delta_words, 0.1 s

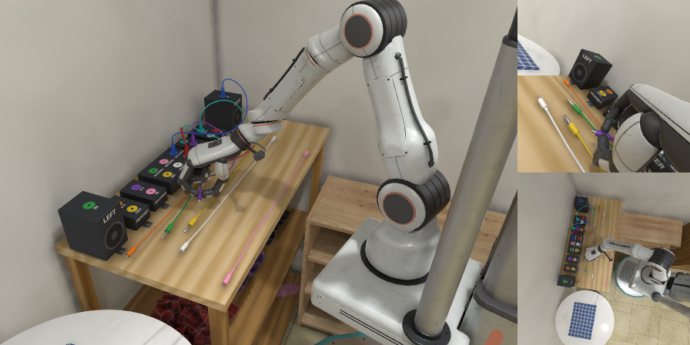R -167 724 977, -24 97 -10, -97 -24 -8, 0, tips 24 53 154, 26 78 156, 10 64 89, -14 60 80, -31 59 72. Base. Camera 1620, 0 55 84, 100 -1 0

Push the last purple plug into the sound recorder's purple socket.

R left 36 up 14 away 14 tipaway 12 ccw 8 tipleft 6t503518490i504483490m500500500r500502499l501500500 B500500500
